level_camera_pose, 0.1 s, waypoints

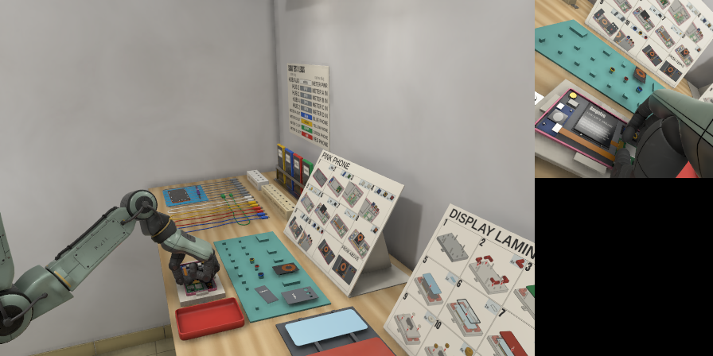R -213 584 997, -4 100 -3, 98 5 19, 3, tips 22 40 129, 24 72 131, 8 52 83, -13 50 73. Camera 603, -2 29 96, 100 5 0
R447646499496600497598505519003t500500500i500500500m500500500r500500500

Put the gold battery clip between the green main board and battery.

R447644499495600497598505519004
